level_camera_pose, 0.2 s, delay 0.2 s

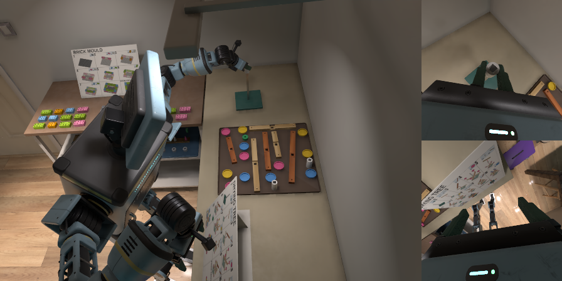R -164 871 367, 0 100 0, -40 0 -92, 110. L 62 1030 1392, 55 71 43, 60 2 -80, 24. Base. Camera 1274, -9 75 66, 99 12 0
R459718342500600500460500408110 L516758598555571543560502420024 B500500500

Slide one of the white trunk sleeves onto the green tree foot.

L516769598555571543560502420015
